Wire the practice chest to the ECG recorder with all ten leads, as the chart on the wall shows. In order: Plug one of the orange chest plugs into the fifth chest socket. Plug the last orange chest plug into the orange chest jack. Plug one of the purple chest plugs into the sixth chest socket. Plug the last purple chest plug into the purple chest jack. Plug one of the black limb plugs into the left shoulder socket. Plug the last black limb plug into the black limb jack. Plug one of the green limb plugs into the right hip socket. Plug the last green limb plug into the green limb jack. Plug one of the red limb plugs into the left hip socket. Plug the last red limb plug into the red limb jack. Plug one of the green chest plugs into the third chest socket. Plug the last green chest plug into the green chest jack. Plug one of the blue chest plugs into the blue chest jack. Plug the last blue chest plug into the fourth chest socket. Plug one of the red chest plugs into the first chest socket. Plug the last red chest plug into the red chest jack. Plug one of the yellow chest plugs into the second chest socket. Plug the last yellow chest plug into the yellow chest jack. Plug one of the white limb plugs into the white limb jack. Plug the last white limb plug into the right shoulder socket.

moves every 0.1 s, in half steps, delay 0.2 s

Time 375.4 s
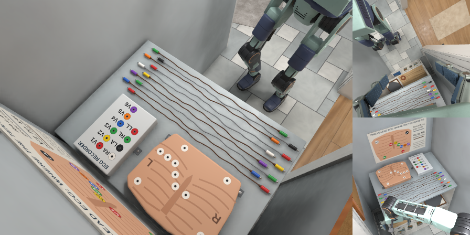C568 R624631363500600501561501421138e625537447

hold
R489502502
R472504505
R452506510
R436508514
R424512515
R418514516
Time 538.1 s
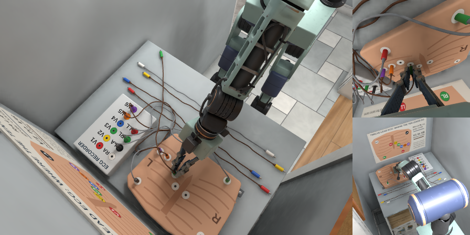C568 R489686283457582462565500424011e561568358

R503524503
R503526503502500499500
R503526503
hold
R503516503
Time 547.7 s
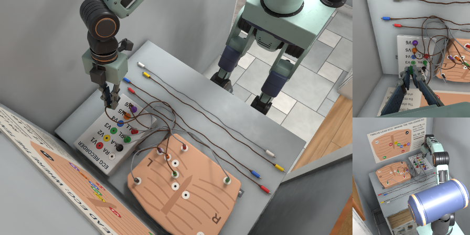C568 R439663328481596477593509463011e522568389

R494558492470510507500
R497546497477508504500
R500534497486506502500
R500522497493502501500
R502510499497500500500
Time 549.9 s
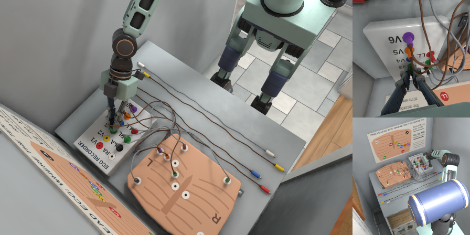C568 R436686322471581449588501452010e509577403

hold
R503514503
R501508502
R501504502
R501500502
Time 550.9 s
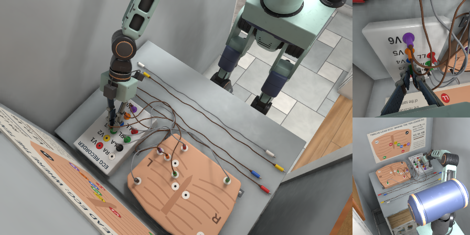C568 R436687322472582450588500452011e509577402

hold
hold
R503494503
R506482510
R510470518
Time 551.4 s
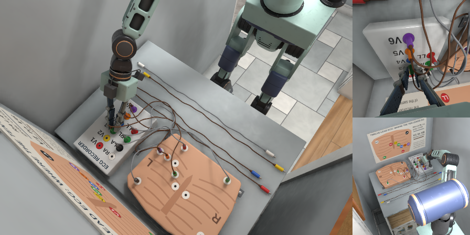C568 R436687322472582450588500452018e509577402

R511464522503498500500
R512462524508496501500
R511460522514492501500
R513460521521486503500
R511460522526482506500
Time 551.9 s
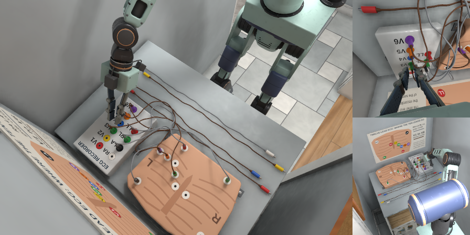C568 R438679327472583452588502453018e514570404

R512462524529480507500
R512464527531480505500
R512470529532480507500
R514474532532480507500
R516480534532480507500
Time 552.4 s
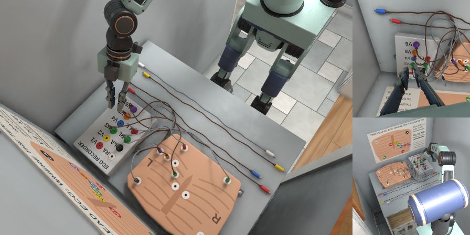C568 R441669332474590466594514468018e523562398

R515484537532478507500
R517490535531480505500
R515494537531480505500
R515498537532480507500
R517500538532480507500
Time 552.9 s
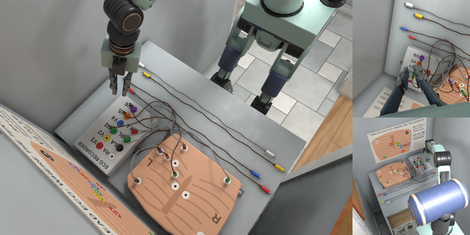C568 R446663343473596490596527495018e531558393

R515502537529480507500
R515508540531480505500
R514514535532480507500
R513518534531480508500
R512524529529480507500
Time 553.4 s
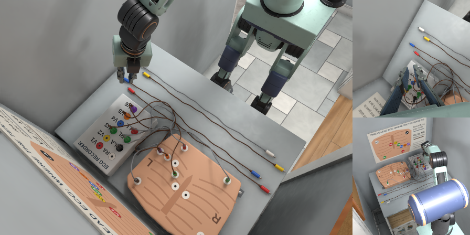C568 R450663354467594512593530522018e537556389

R511528528531480505500
R508534525532480507500
R507540520532480507500
R505542515531480508500
R501544510531480508500
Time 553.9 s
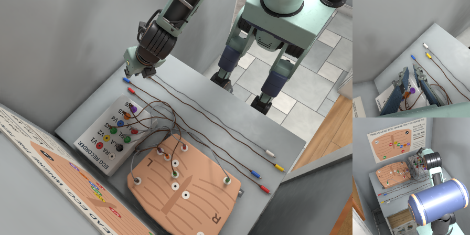C568 R452669361458586529585526545018e540558381

R501546507529480507500
R500548503531480505500
R498548501529480507500
R497548500531480508500
R500544500526480506500
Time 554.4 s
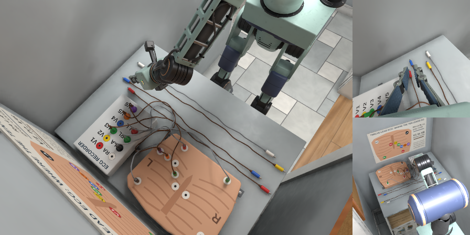C568 R453682365445571544571513569018e542568367

R500538500520486504500
R498526501513492502500
hold
R500502500501498502500
hold
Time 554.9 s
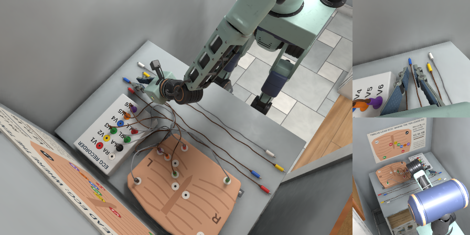C568 R452692365435558549560500580018e544581355

hold
R482502513
R465506524
R459512529
R462514527
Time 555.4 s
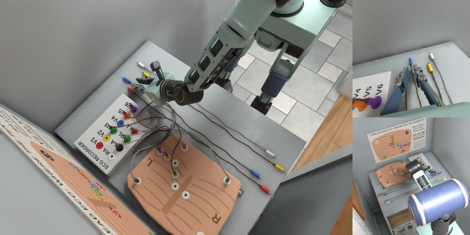C568 R452693365434557549559500581018e544582355

R468518522
R476522515
R487520509
R495514504
R498508501
